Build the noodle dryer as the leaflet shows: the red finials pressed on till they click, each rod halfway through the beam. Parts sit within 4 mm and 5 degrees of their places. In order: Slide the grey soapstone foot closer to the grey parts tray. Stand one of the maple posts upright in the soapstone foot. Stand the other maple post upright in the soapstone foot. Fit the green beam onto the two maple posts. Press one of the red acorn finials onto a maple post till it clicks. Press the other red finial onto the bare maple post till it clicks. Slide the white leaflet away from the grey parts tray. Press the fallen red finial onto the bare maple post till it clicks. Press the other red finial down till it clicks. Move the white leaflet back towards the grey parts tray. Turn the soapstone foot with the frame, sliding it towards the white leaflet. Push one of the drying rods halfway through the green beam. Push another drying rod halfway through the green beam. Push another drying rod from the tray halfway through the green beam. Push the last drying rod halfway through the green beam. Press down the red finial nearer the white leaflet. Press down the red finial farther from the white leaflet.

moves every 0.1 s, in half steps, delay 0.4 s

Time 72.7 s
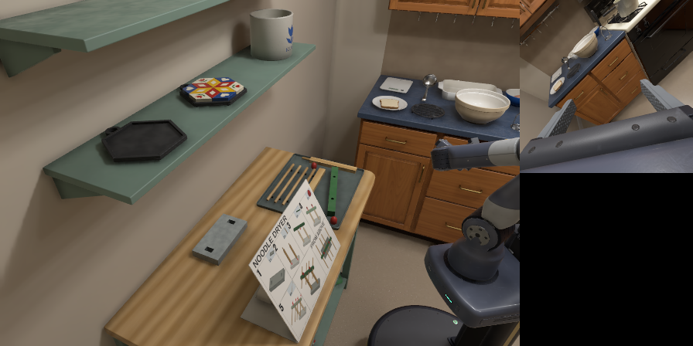C536 R675684533561536570562533429110e679612437

hold
R485498501497496499500
R463496498496488497500
R439492499494478496500
R419490498490472494500
R410490497488470493500
R403490498488466493500
R401488497488466495500
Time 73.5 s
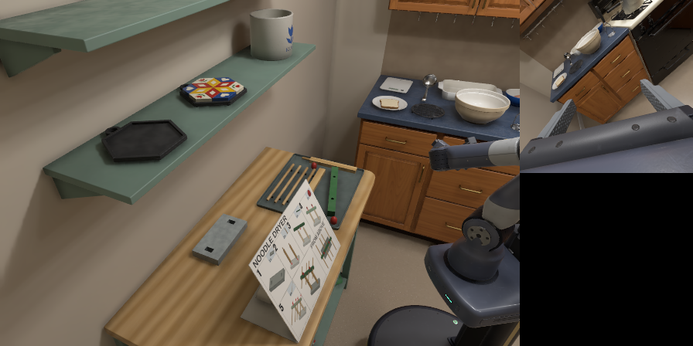C536 R670683532557536573567530433110e680612438

R400488496487466495500
R397490495486464494500
R397490495488464493500
R399488494488466493500
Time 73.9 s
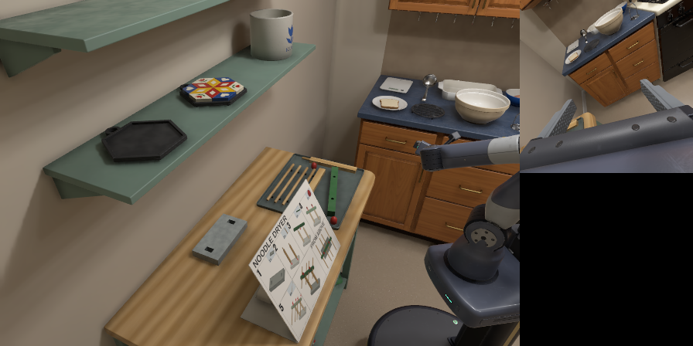C536 R647680531539541583584520450110e683612442

R396488493486464494500
R399490494487464495500
R399490494488464495500
R401490493488466495500
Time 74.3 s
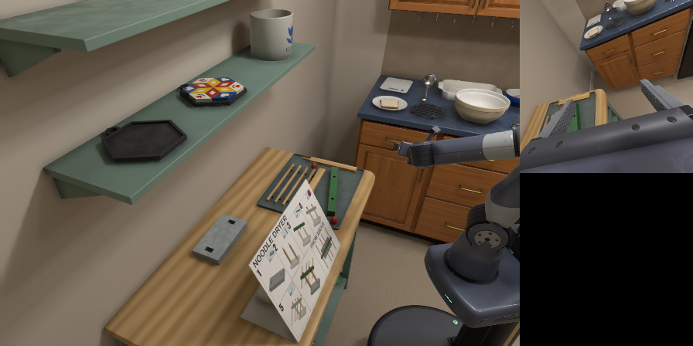C536 R628678530521547586594512470110e682611445

R400490491488466495500
R397488490488464493500
R397488490486464494500
R400488491487464495500
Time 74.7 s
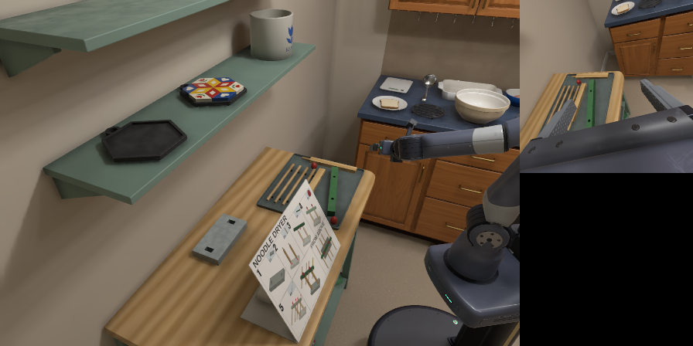C536 R606676528502555584600506494110e677610449

R402488490488464495500
R403490488488466495500
R401490488486466494500
R403490489488466493500
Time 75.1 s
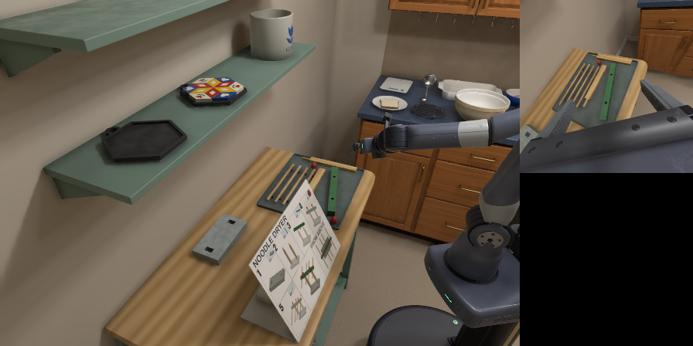C536 R584674526484563576598501520110e669610453

R409488491488468495500
R420490490489472496500
R438492492492476497500
R462494494495484498500
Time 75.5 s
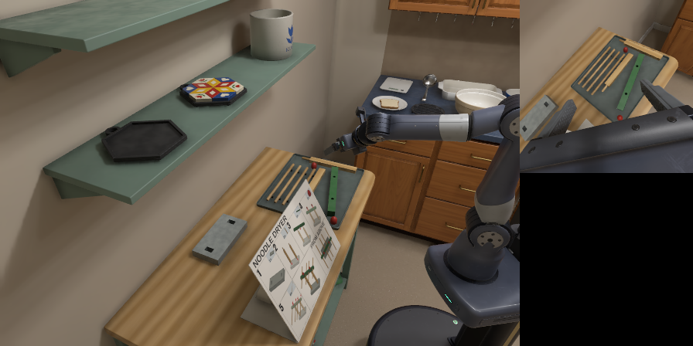C536 R562672523470571563590499544110e659610456

R486496498
hold
hold
hold
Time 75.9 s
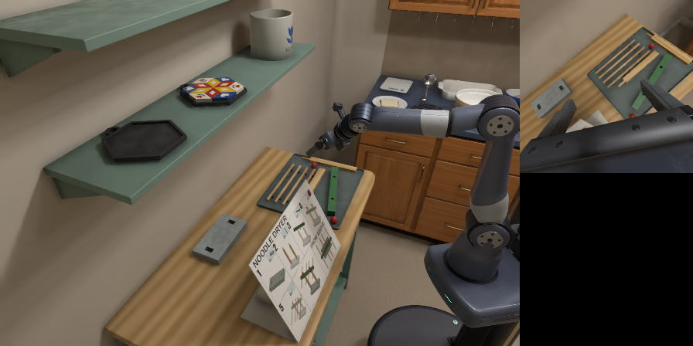C536 R546670521461576551579499561110e648612461

hold
hold
R503500501
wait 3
B502499496
B506496486
B511492473
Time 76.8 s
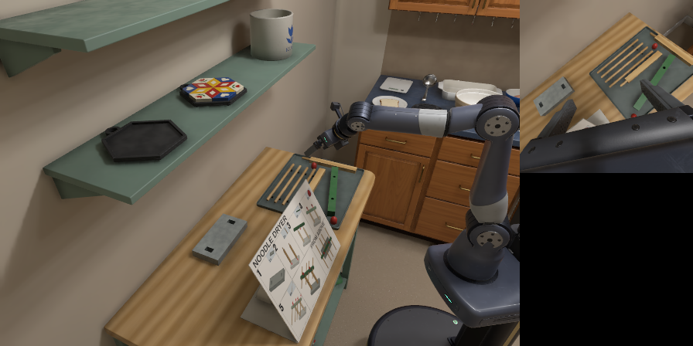C536 R545670521460577551579500562110e647613461

B516488460
B521485448
B525483439
B528480432
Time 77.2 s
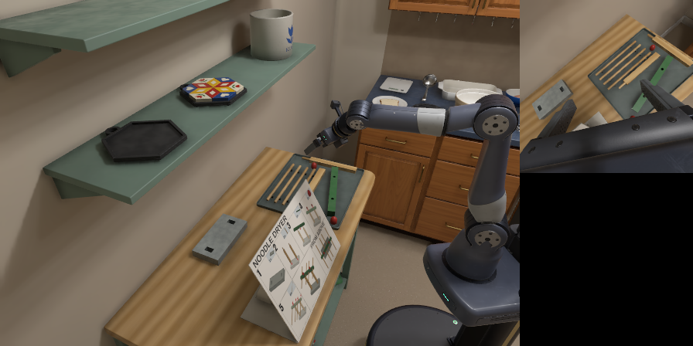C536 R546669527463577552581500559110e644613464

B530478428
B530478426
B529478426
B528479430
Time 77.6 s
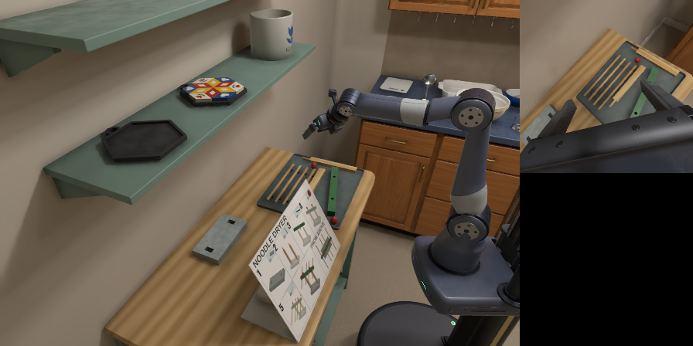C536 R550669557473577558590500543110e635613477

B525482438
B522484446
B518487457
B512491470
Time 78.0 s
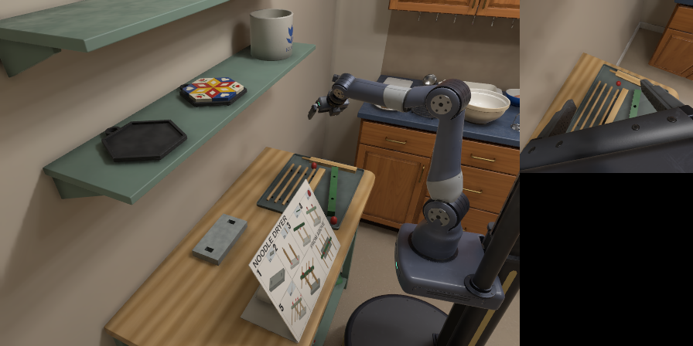C536 R561670592486577563597500522110e628613495

B507495482
hold
hold
hold
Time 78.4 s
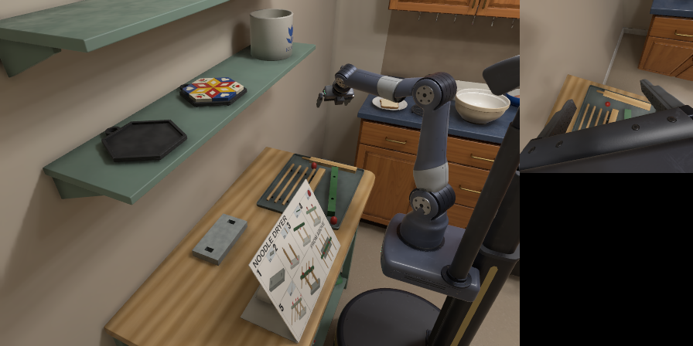C536 R573670613495577564600500509110e625613507

hold
hold
R500496500
R501484498e500484500
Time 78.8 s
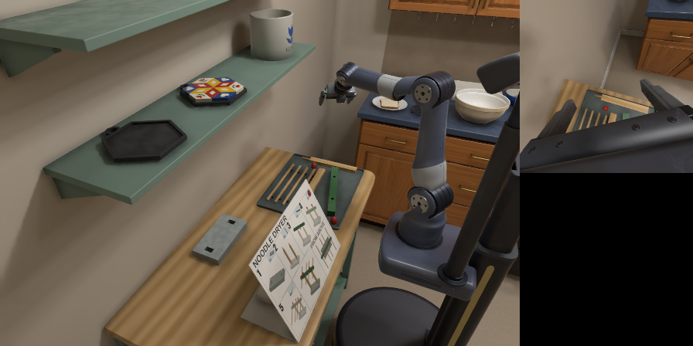C536 R574670614495577564600500508110e625613508

R501466498e500466500
R503454499e500456500
R502450501e500458500
R500450500e500458500
R500458500e500458500
